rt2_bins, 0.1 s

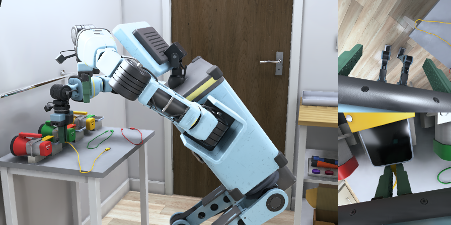R 632 -223 64, 2 5 -100, -41 -91 -6, 9. L 491 106 322, 0 0 -100, 0 -100 0, 110. Base. Camera 381 1585 621, -11 -96 -24, -99 12 -1

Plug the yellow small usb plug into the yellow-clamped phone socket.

0 129 128 128 128 128 128 193 128 128 128 128 128 128 0 128 128 128
